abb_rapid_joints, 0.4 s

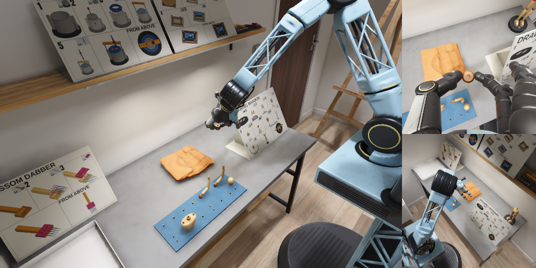R joints 1 31 48 119 101 -52 28, 640 289 277, 53 -18 -83, -32 -95 0, 25, tips 0 -27 176, 30 96 176, 0 21 178, -30 96 176. Torso joints 517. Base. Camera -63 919 880, 66 -49 -57, -63 -78 -6
MoveAbsJ [0.9,30.5,47.8,119.4,101.5,-51.6,28.2], vmax, fine, tool0;
g_MoveTo 24.8;
Set_thumb [0.0,-26.9,175.8];
Set_index [30.3,95.9,175.9];
Set_middle [0.0,21.2,178.2];
Set_ring [-30.3,96.3,175.9];
Set_torso [517.1];
Set_base [0.0,0.0,0.0];

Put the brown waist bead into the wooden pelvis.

MoveAbsJ [12.6,25.3,48.6,119.1,105.1,-43.9,13.9], vmax, fine, tool0;
g_MoveTo 10.0;
Set_thumb [0.0,-18.9,173.8];
Set_index [30.3,94.3,175.8];
Set_middle [0.0,9.1,174.1];
Set_ring [-30.3,95.2,176.4];
Set_base [-0.2,0.0,0.0];
